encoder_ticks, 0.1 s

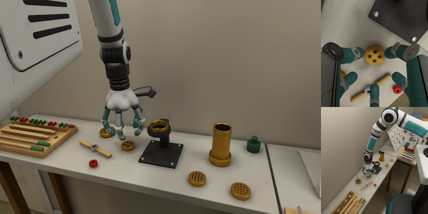R joints 12 64 98 0 18 -144, 548 -101 73, 0 0 -100, -67 74 0, 66, tips 0 -41 147, 38 -13 147, 24 33 147, -24 33 147, -38 -12 147. Torso joints 910. Base. Camera -67 -163 433, 90 -9 -42, -12 -99 -5
2183,2775,3162,2051,2254,408,66,0,-41,147,38,-13,147,24,33,147,-24,33,147,-38,-12,147,910,0,0,2048

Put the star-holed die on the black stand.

2183,2780,3160,2050,2252,410,66,0,-41,147,38,-12,148,24,33,146,-24,33,146,-39,-12,147,910,0,0,2048
